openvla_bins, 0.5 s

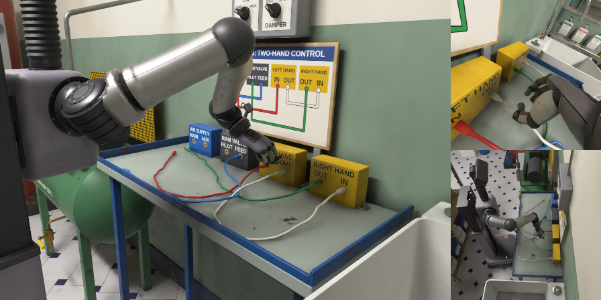R 122 36 973, 34 78 53, 66 21 -72, 10, tips 15 23 91, 15 55 91, 5 36 62, -8 34 55. Base. Camera 386, 1 -96 -27

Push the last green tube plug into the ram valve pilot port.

128 123 126 128 128 128 32 128 128 128 128 128 128 128 128 128 128 128 128 128 128 128
